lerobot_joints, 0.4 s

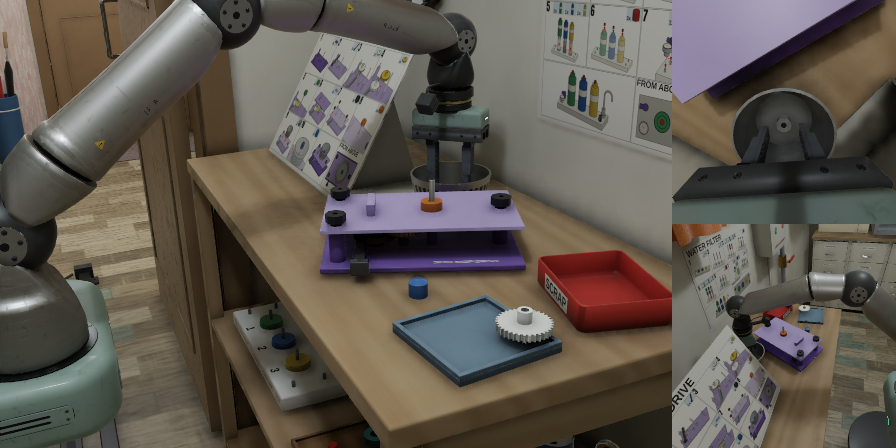R joints 0 45 10 63 -7 72 -33, 688 59 848, 0 0 -100, -68 74 0, 42. Torso joints 354. Base. Camera 128 -935 1214, 32 88 -35, 93 -36 -5
{"j1.pos": 0.0, "j2.pos": 45.4, "j3.pos": 10.0, "j4.pos": 62.9, "j5.pos": -7.4, "j6.pos": 72.2, "j7.pos": -33.3, "grip.pos": 38, "t1.pos": 354.3, "forward.pos": 0.0, "left.pos": 0.0, "turn_left.pos": 0.0}

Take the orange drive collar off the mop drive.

{"j1.pos": 2.1, "j2.pos": 40.1, "j3.pos": 10.2, "j4.pos": 63.1, "j5.pos": -6.7, "j6.pos": 77.3, "j7.pos": -35.4, "grip.pos": 42, "t1.pos": 354.3, "forward.pos": 0.0, "left.pos": 0.2, "turn_left.pos": 0.0}
